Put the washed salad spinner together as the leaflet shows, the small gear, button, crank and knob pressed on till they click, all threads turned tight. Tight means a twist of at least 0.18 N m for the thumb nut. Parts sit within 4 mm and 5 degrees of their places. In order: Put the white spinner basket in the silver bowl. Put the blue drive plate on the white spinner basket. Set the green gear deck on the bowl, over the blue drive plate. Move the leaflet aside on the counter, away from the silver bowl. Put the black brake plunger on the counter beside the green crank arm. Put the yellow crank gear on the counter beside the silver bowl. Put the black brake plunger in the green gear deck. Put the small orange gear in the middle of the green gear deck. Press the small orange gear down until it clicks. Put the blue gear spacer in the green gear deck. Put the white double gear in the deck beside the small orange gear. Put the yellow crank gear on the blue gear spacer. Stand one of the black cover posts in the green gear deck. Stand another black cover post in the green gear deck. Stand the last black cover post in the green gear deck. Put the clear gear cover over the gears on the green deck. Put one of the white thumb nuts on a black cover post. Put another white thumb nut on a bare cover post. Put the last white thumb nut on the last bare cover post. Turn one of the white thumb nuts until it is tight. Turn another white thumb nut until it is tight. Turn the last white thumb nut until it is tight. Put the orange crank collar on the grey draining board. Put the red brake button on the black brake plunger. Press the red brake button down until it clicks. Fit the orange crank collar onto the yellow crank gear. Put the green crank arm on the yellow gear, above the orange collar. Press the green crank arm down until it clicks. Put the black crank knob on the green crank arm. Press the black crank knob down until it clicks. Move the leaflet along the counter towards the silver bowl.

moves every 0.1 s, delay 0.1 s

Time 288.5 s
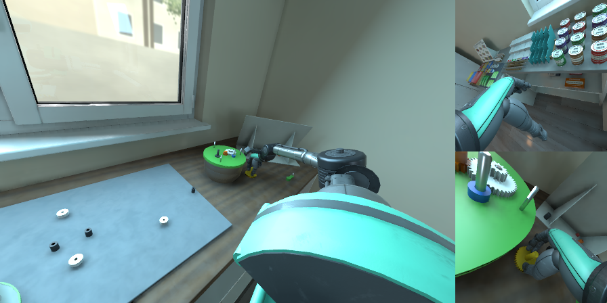C526 R550611438499600504485496599026t515526624i523567625m506567625r490540566l479539560e574539333 L380564176499600500600501498096t515512623i521394624m504394625r487393622l472396602e438578129 E441520

hold
R501498501
R502495501t500503500i500497500m500497500
Rt500505500i500495500m500495500
R500497500i500495500m500495500
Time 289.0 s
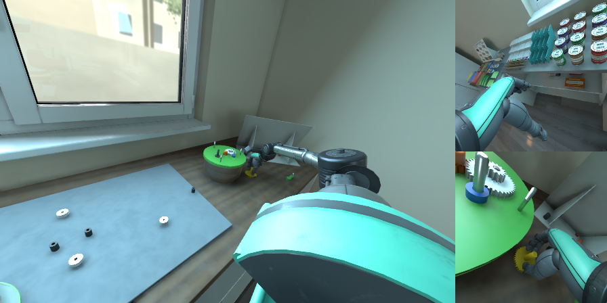C526 R551610438499600504485496599024t515527624i523566626m506566625r490540566l479539560e574539333 L380564176499600500600501498096t515512623i521394624m504394625r487393622l472396602e438578129 E441520

Rt500504500i500494500m500495500
R500499500t500504500i500494500m500495500
Rt500504500i500494500m500495500
Rt500504500i500494500m500495500
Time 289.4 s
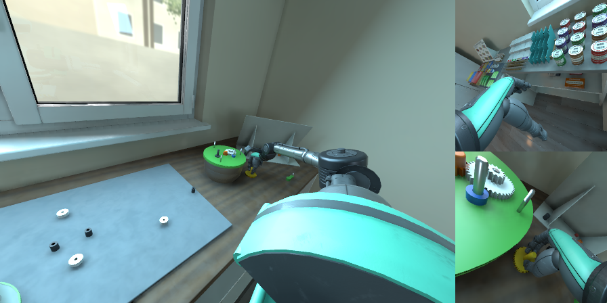C526 R551610438499600504485496599012t515533624i524559626m506559626r490540566l479539560e575538333 L380564176499600500600501498096t515512623i521394624m504394625r487393622l472396602e438578129 E441520

Rt500505500i500494500m500495500
Rt500499500i500499500m500494500
Rt500505498i499497498m500498498
Rt501511496i499495497m500497497r500500498l500501498
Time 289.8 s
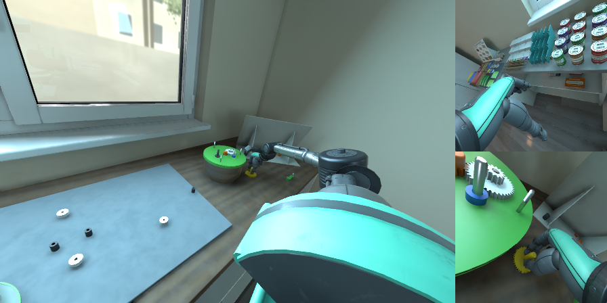C526 R551610438499600504485496599008t515532625i524556626m506555626r490540566l479539560e575538333 L380564176499600500600501498096t515512623i521394624m504394625r487393622l472396602e438578129 E441520

Rt501516495i499494498m500497497r500500497l501500497
Rt501511497
R500496500r500500497l501500497
R500493500r500500497
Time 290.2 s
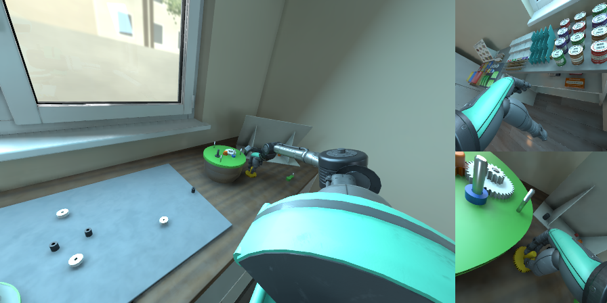C526 R551610438499600504485496599005t516536624i524556626m506555625r490540563l479539557e575538333 L380564176499600500600501498096t515512623i521394624m504394625r487393622l472396602e438578129 E441520

R500489500l500500498
R500485499t500510497m499495498r500500497l500500498
R500483500l500500498
R500484500t500511497r500501497l500501498e505503497
